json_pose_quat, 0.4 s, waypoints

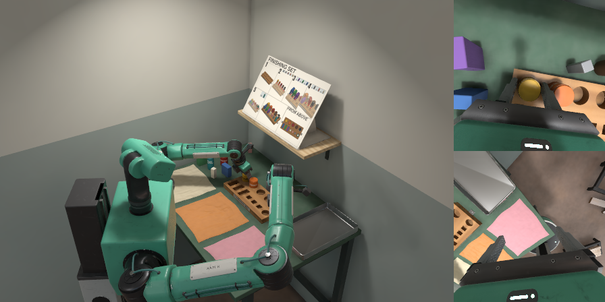R 534 68 267, 0 0 -100, 0 -100 0, 110. L 471 649 47, 32 20 -93, 51 -86 -1, 52. Base. Camera 299 -1094 1321, 3 84 -54, 100 -5 -1
{"right": {"position": [0.534, 0.068, 0.267], "rotation": [0.001, 1.000, 0.000, -0.001], "gripper": 0.110}, "left": {"position": [0.471, 0.649, 0.047], "rotation": [0.054, -0.947, -0.258, -0.185], "gripper": 0.052}, "base": [0.000, 0.000, 0.000]}

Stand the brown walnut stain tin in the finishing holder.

{"right": {"position": [0.534, 0.068, 0.266], "rotation": [0.000, 1.000, 0.000, -0.001]}, "left": {"position": [0.475, 0.646, 0.092], "rotation": [0.051, -0.947, -0.254, -0.189]}}
